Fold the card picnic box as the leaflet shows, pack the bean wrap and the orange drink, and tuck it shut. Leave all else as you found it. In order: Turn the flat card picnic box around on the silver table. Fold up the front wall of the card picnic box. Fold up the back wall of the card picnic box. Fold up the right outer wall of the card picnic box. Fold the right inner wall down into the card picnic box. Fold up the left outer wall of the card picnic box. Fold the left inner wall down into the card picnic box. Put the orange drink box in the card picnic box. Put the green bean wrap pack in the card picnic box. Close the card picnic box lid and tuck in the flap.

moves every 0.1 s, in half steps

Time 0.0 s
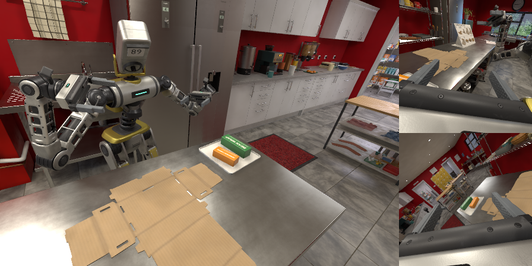C529 R430553394600507505501542409110e365621395 L495584473456507410411513544110e498630569

hold
R500494500 L500494500
R500480500e498480499 L500480500e500482500
R500464500e500464500 L500464500e500464500
R500456500e500456500 L500456500e500456500
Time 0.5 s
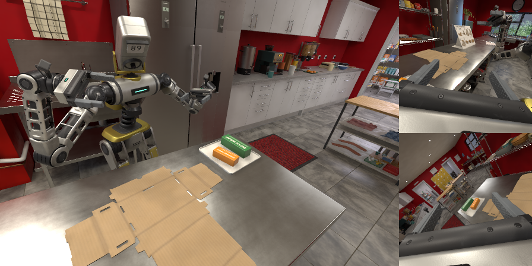C529 R430548394600507505502542409110e365617395 L495578473456507410411513544110e498626569

R500460500e502460501 L500460500e500458500
R500468500e502468504 L500470500e496466502
L500486500
hold
hold
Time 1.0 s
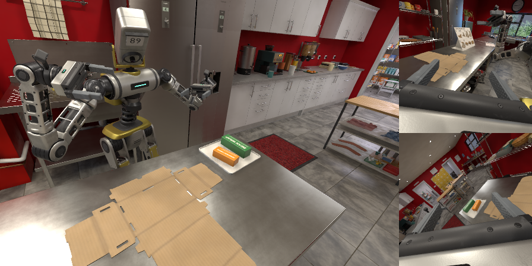C529 R430543394600507505501542409110e365610395 L495573473456507410411513544110e497620569

L500498500
hold
R506504506501500506460 L502498494503500502460
R535530531507498526460 L513494458524500511460
R564558559511498548460 L527490424545500523460
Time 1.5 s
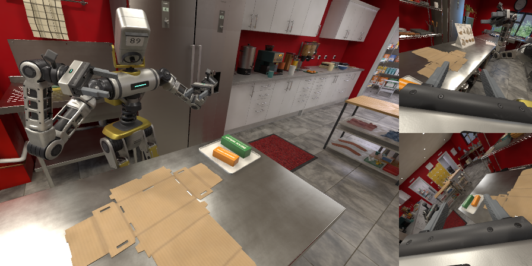C529 R435547399598519506497544410068e363607394 L496572467455514412411503546057e501617566

R567566562510500553460 L532492420548498522460
R554560553507500543460 L527498434541496518460
R544552549507498536461 L523502443533494515471
R537540539504498529500 L518502455527492511500
R525530524504500519500e467416502 L515504467520494506500
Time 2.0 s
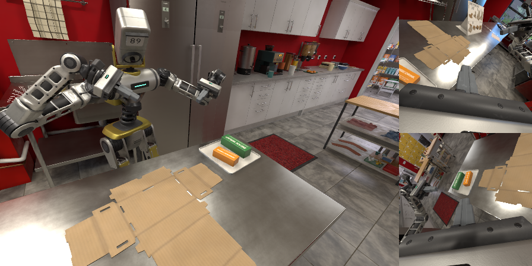C529 R448561411585552508481545413000e350581390 L503572451455535418411476539000e513601549

R518522519501500513500e514472490 L513504477514494504500
R518520519502498511500e552508480 L512504479512496503500
R521520519501498513500e562516476 L513506477512496503500
R519522518501500513500e561514481 L513504477512494503500
R518522519499500512500e558508486 L512506479512494503500
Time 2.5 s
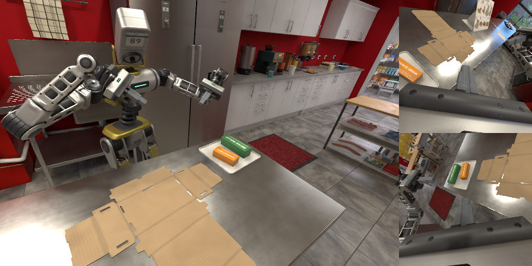C529 R453566416579561509476544413000e360580386 L506573445457543421410469532000e515596543

R525530527499500516500 L517508471517492504500
R547554546498498528500 L530520448528486504500
R564574559496496535500 L544532431537478503500
R570582564491496535500e636496502 L552542429540472498500
R566584563487496530500e624500516 L553550435539468492500
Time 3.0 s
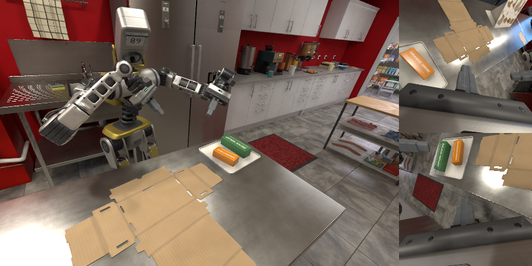C529 R466581428562578508469534411000e390581383 L515580432467562429408461510000e515585529

R563584564486496524500 L556556439535466487500
R565586561484494521500 L562566440534464482500
R565586558479492517500 L564572444533460476500
R563588557475490512500 L565580450530458470500
R564590555472488506500 L569586455527456463500
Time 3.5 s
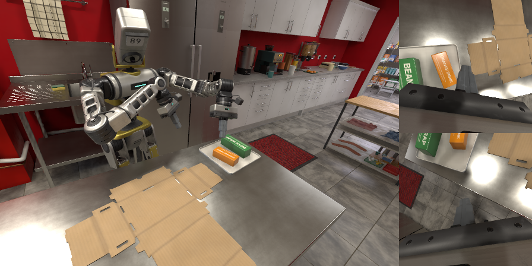C529 R485606446545589494471508405000e418584393 L532600415506586449408485464000e509575511

R554576546476490503500 L561576463523460465500
R529542524487494501500 L534542482512478479500
R508512506 L511512495503492492500
hold
R500500500
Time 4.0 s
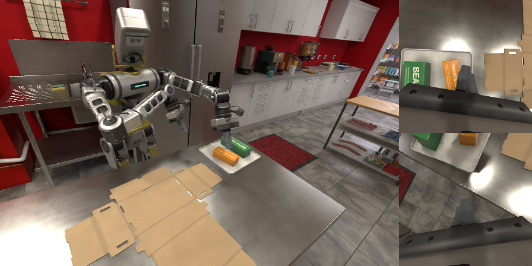C529 R490614451545588488475500403000e427587400 L538608412524587458413500451000e504574503

B501500498
B505500489
B510500476
L498502496 B516499461
R501502496 B522499449
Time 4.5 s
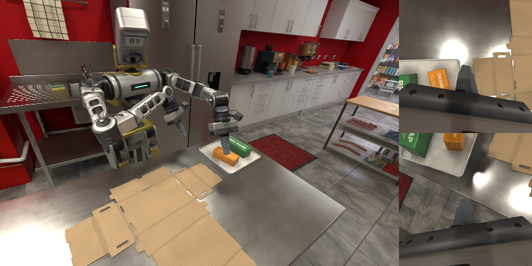C529 R489614443544588485469500405000e422587396 L535608401521587456410500456000e506574494

R498500496 L498502496 B527499438
B530498431
L499500497501502498500 B531498426
B532498425
B531498426
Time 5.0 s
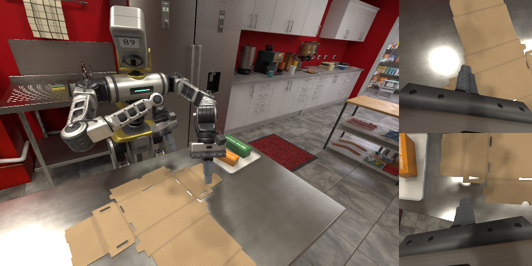C529 R479614409539588474443500418000e404587384 L511608356508588452401500484000e510574457

B529498431
B526498438
B522499448
B517499461
R502500501 B511500475
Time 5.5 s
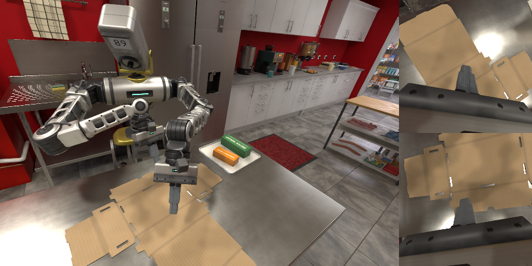C529 R468614388533588467429500430000e387587378 L489608330499588452400501504000e506574427

L502498504 B504500489
R502500504 L505498503499498502500
hold
hold
R499500497
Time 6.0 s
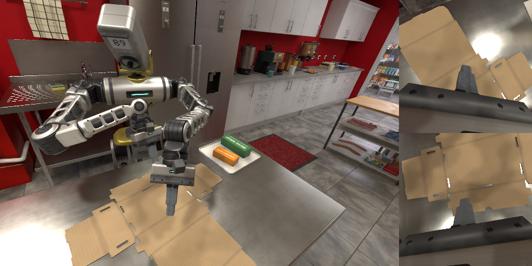C529 R467614388532588466428500431000e386587378 L488608330498587451400500504000e506574425

hold
hold
hold
R497536493 L498546496
R495570489 L496588492
R497570491 L497594491
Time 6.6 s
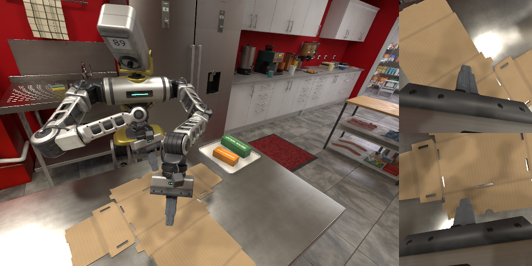C529 R467621387532588466428500431000e384591378 L488617329498587452400500504000e505578425

R499544497 L497568493
R499530502 L498548499
R497526501 L500536500
R492518497 L502520501
R484512494 L503508502
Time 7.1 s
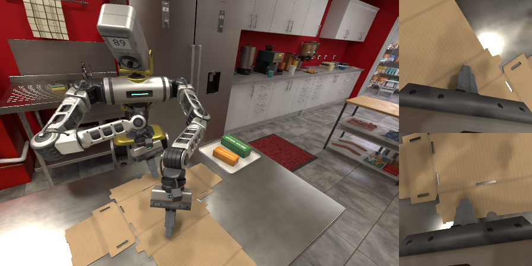C529 R466629386534588466428501431000e381595379 L487629328498587451400500504000e504584425

R464512486501498503500 L507506504
R445512475501496503500 L509506508503500499500
R433512470502496504500 L510506514
R431512466502494504500 L511506519503500499500
R431512463501494506500 L513506523
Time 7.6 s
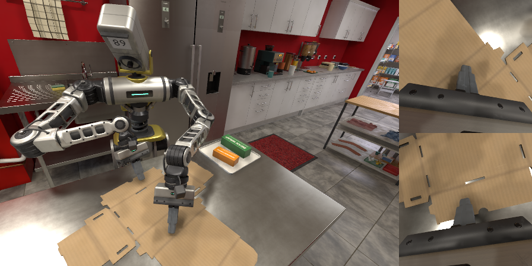C529 R453629380535588468432501427000e366594380 L489629332498587451400500504000e508585427

R433512460501494506500 L511506527504500501500
R435512457502496504500 L504506527
R440512457501496503500 L498506525
R460512471 L496506514503500499500
hold
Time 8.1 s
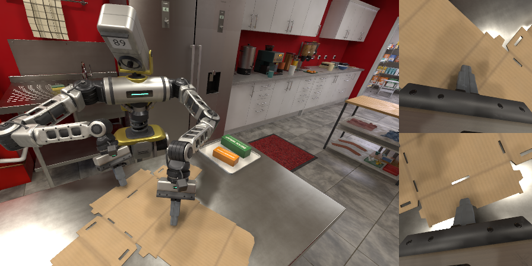C529 R441629372536588469435500424000e349591384 L490629337498588452400500504000e515587431

L500506500
hold
hold
R500490500502500504500
R510472514
R539472543502500504500e554488476
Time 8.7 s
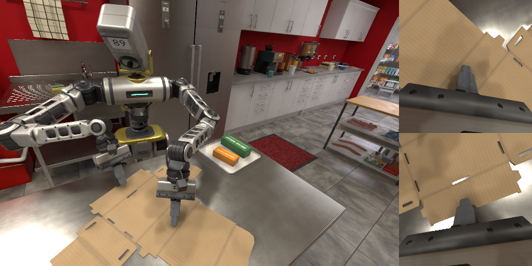C529 R440627373535589470435500424000e351590383 L490629337498588453400500504000e515587431

R562488573504502505500
R573498585504502508500
R573500585506502506500
R565506575506502506500
R553512562
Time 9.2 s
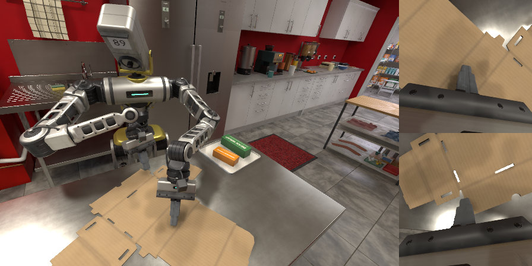C529 R457625392530591473434500425000e378591378 L490629337498588453400500504000e515586431

R530522534502500501500
R509530511
R496524492
R485510483 L501506503
R455502477500498500500 L502506516
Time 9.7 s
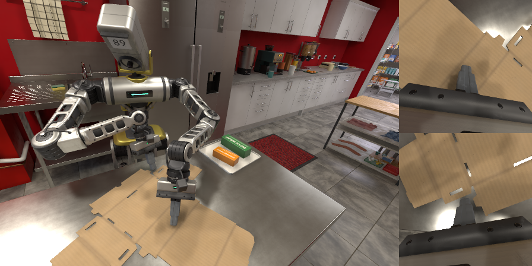C529 R461630397529592474433500425000e382594379 L490629337498588453400500504000e515587431

R426502474500494500500 L500508529
R409504470500492500500 L496508535
R405504463499492502500 L488508535
R401506453499494502500 L481508533
R401504446500494500500 L472508532504500501500
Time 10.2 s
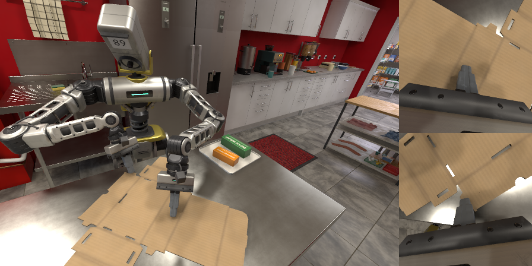C529 R442629390532591475438500422000e353591383 L488629344498588453400500504000e521588435

R401508439500492500500e374464555 L463508530
R406508432499492502500 L458508530
R409508427499494502500 L454508532
R417508426500494500500 L453508534504500501500
R430502429498492499500 L451508537
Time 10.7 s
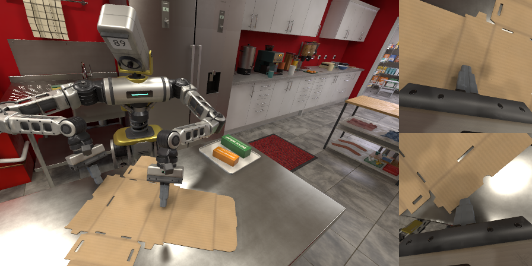C529 R418630374534591477443500418000e326582397 L479629352498589454400500504000e522590436

R436502426498492499500 L453508538
R451502429498492499500 L455508542504502501500
R462502434497494501500 L461508541
R480502455499496502500 L473508525
R493502481500498500500
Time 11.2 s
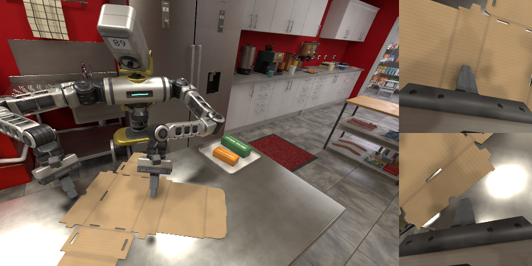C529 R404630357536591479449500414000e321580403 L469629363499589455400500504000e521591436

L495508504
hold
R502498501 L497504501
R504478505500498500500 L498486496
R510460514500492500500 L496468485499500502500
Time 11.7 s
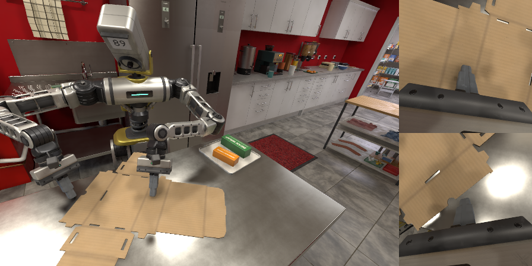C529 R404629356536591479450500414000e321579403 L468629363498590456400500504000e521591436

R525468548499474502500 L497468447492500502500
R541488583501454503500 L497484411486502500500
R549502600502444504500 L498496391483502501500
R551504604502444504500 L497500385483502501500
R550502605501444503500e524508475 L498498384481502499500
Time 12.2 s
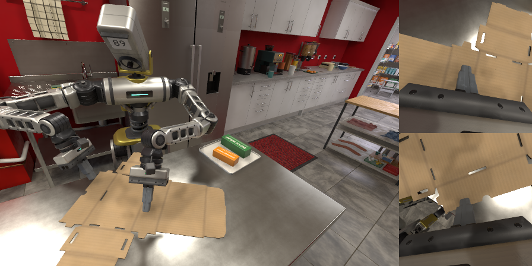C529 R415624377539592494486499401000e324580400 L468624341497585447400500505000e510587429

R546504603501444503500e533508469 L498498388480502501500
R539508586502452501500e534508470 L497504411484500502500
R529514565502464501500e533516476 L498514438488500499500
R517522533502480501500e519514486 L499522468
R506526509 L501526491
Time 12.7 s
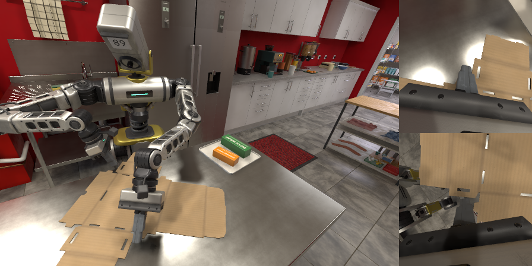C529 R423627397536593509524500403000e331583393 L467627321496578438400500506000e494585423

R503518495 L498518506
R501508491500502500500 L498506513
R487502477500506500500 L508502520502500501500
R469500460501512498500 L522502524504500501500
R455500448499516497500 L534502528507500500500
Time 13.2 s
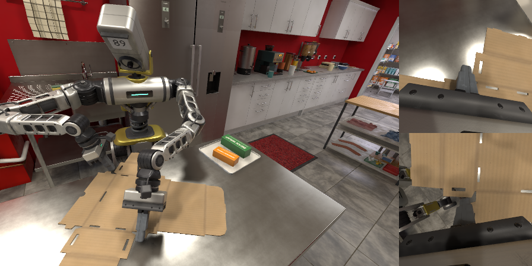C529 R421630392537593508520501402000e328583395 L469629324497578438400500506000e500588425

R449502439498516499500 L538504530510500499500
R447502428498516499500 L540506534510498499500
R450500428501516498500 L536502536509498501500
R466502453500510500500 L524502526
R488502482 L511502509503500499500
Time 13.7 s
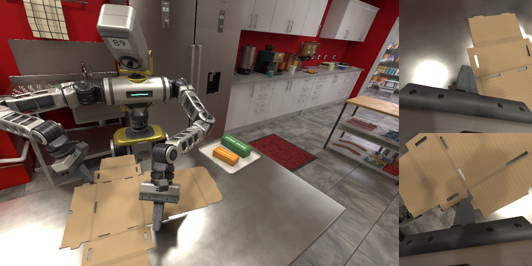C529 R408630376539592503507501400000e320579403 L478629332497582443400499505000e510589429

hold
hold
R488500468498506499500 L514504519506500499500
R475500433498512499500 L525504541507500500500
R475502416501514498500 L528504552507500500500
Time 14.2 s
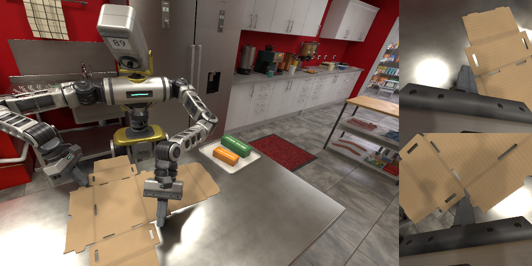C529 R406629371540592501504500400000e320579404 L480629335497583445400500505000e515589431

R484504420501512498500 L523504556508500498500
R494504419498510499500 L518504563508500498500
R506504422498510499500 L517504569510500499500
R519506428501510498500 L514504572510500499500
R530504433499508497500 L509504576509500501500
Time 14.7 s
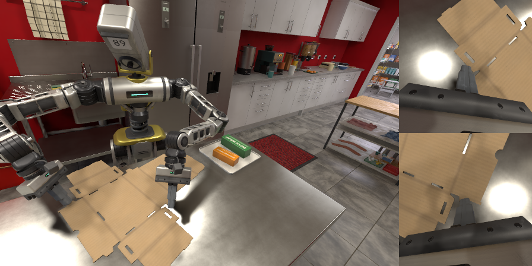C529 R405629349542591497493501400000e327582397 L486629354498587451400500505000e527591440

R542504441498506499500e547508462 L508504582507500500500
R552504448498506499500 L507502584507500500500
R563504456499506497500 L504504584508498498500
R569506462 L499504584507498500500
R572506468499502497500 L494502585509500501500
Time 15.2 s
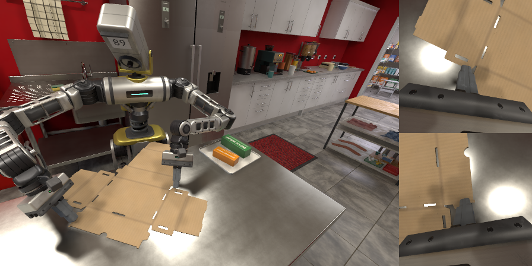C529 R419629336543590496488501401000e341584387 L487629376499590456400500504000e537592452

R575506471498502496500 L488502586
R579506476 L481504586507500500500
R580506481498500496500 L474504582507500500500
R581506487499498497500 L466504573507500500500
R577506489499498497500 L462500564507500500500
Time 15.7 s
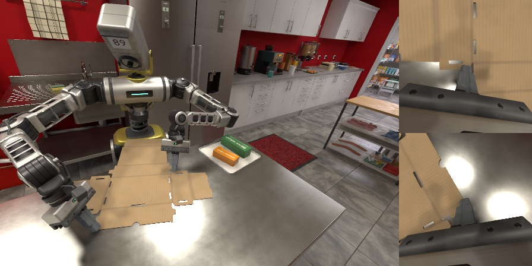C529 R437629330546589495488500401000e359586380 L482630397498592460400500504000e542593459

R550498493 L475494541
R517488492 L491484518
R501464491 L499462504
R497446493 L501448503
R499460497 L502462504
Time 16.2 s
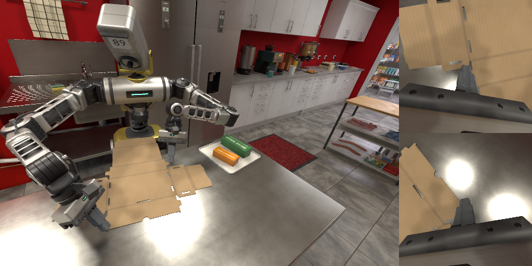C529 R445622328546588495489500401000e365583378 L478623405498593462400500504000e541590457

L502486501
hold
hold
R484494523513496480540 L448496535509490516540
R469488547526490462540 L398492569519478532540
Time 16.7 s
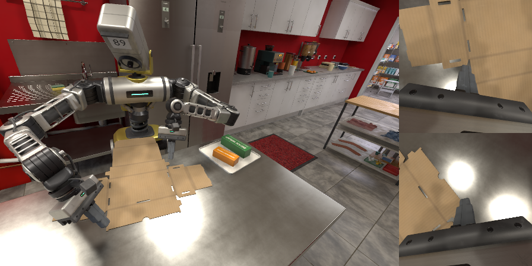C529 R445620330551586499490504401003e363584378 L475621407495593465400495501000e540590455

R459488554533488455540 L374488584523472537540
R462486557534488453540 L375488582525472538540e450508442
R464484558534486453540 L378488582525472538540e447504443
R463484552532488456538 L386488577524474536540e440518450
R474488531521492473500 L427494552516484523530e457520471
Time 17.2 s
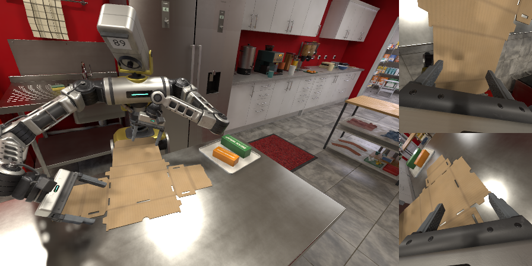C529 R434616344579555527509534406110e346594386 L443617429470593481410466472108e525595440

L472498520
L499500502501500503500
R502502501500500500500 L501500498
hold
hold
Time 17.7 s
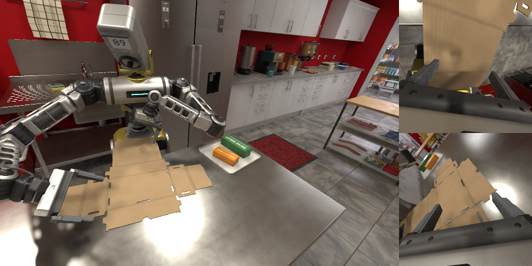C529 R433616346581550530512536408110e345595387 L439617432467593482412463469110e523596439

R502512501 L499524502
R502524501 L499546502
R501528503 L499544502
R501526503 L500530500
R502518504 L500522500500498500500
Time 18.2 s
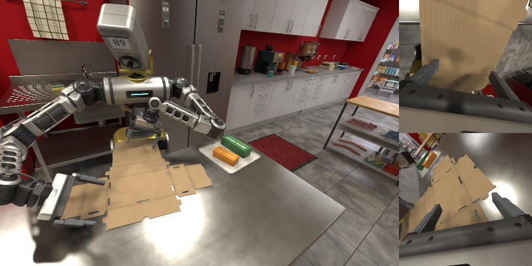C529 R433620346581550530512536408110e345597388 L439625432467593482412463470110e524601443

R508508503 L500518500
R520500506500498500500 L500510500
R531500511
R534500513
R533500512 L500498500
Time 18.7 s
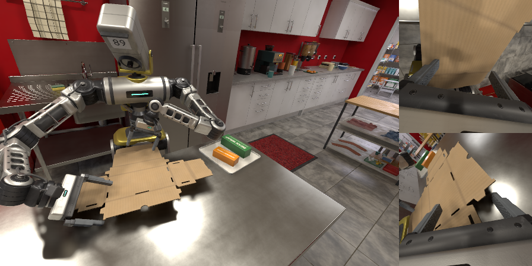C529 R438622348581550531513536408110e348598387 L439628432467593482413463469110e525602444

L500486500
R506500502 L503470492
L518456459507500493500
L536452421514502486500
R500500500 L547468397518502483500
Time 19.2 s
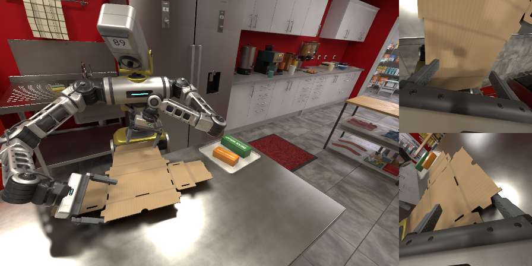C529 R441622349581550531513536408110e349598387 L443619423472595487411469467110e524595440

L551490392518500483500
L552504390519500482500e489452476
L553510389519502482500e481444471
L554510387519502482500e469440467
L551512392518500481500e452444461
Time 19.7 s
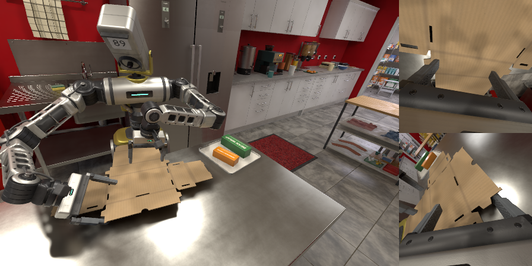C529 R441622349581550531513536408110e349598387 L456619394487599506407490465110e520582433

Re498496499 L540526416513500484500
L525542445508500491500
L513544473503500495500
L506542492
R499498504 L501534498
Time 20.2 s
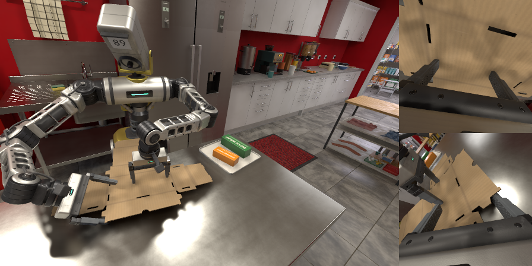C529 R441622349581550531513536408110e349598387 L462628381494599514406500465110e512580428

R499494509 L502532501
R496482524494498501500 L502528501
R494472537486494503500
R492470552482490505500
R490478561482486505500
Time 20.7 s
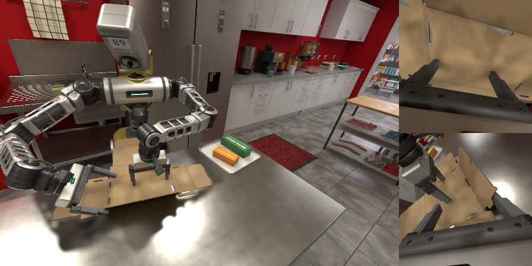C529 R439618355579555528513530405110e342595389 L462630381495599513406500465110e512581428

R494486566481484507500
R500494565481484507500
R493514560482484509500
R488536557483484511500
R487550544487486513500
